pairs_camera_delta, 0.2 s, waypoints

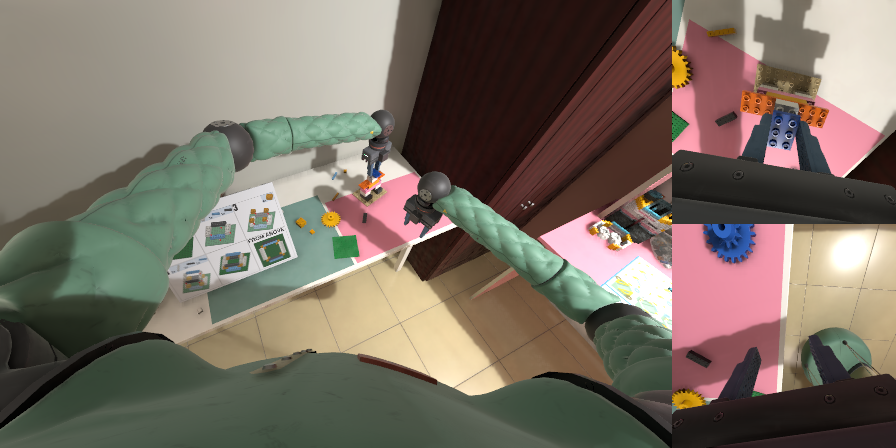R 278 14 874, 0 56 83, 65 62 -43, 60. L 152 -217 1003, 0 57 82, 76 -54 37, 31. Base. Head 5 55. Camera 846, 0 -57 -83

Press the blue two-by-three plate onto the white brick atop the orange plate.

R: position x=+0 y=+0 z=+0 | L: position x=+0 y=+0 z=+0 rotation rx=+0.0 ry=-0.1 rz=+0.0 grip=-31 | base forward=+0 left=+0 turn_left=+0.0
